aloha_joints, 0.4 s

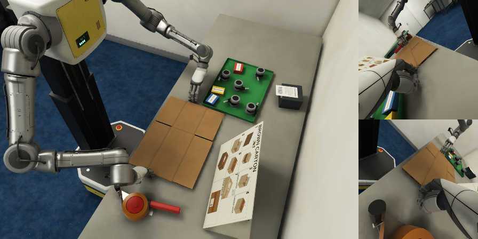R joints 11 47 -38 99 64 -59 -65, 481 -320 808, 14 -19 -97, 0 98 -20, 25, tips 25 79 111, 25 121 131, 7 118 136, -12 121 129. L joints 7 34 -14 82 81 -72 -95, 481 327 783, 13 -13 -98, 1 99 -14, 28, tips 25 -79 111, 26 -124 130, 7 -122 134, -12 -121 129. Torso joints 919. Base. Camera 871 -700 1992, -26 54 -80, 90 43 -1
[0.115, 0.600, -0.246, 1.429, 1.415, -1.252, -1.655, 0.27, 0.025, -0.079, 0.111, 0.026, -0.124, 0.130, 0.007, -0.122, 0.134, -0.012, -0.121, 0.129, 0.190, 0.818, -0.666, 1.721, 1.110, -1.030, -1.140, 0.24, 0.025, 0.079, 0.111, 0.025, 0.121, 0.131, 0.007, 0.118, 0.136, -0.012, 0.121, 0.129, 0.919, 0.000, 0.000, 0.000]

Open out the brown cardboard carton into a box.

[0.116, 0.600, -0.246, 1.427, 1.415, -1.252, -1.656, 0.26, 0.025, -0.080, 0.110, 0.026, -0.124, 0.130, 0.007, -0.123, 0.134, -0.012, -0.121, 0.129, 0.182, 0.793, -0.560, 1.514, 1.541, -0.992, -1.535, 0.28, 0.025, 0.080, 0.110, 0.026, 0.124, 0.130, 0.005, 0.126, 0.133, -0.012, 0.121, 0.129, 0.919, 0.000, 0.000, 0.000]
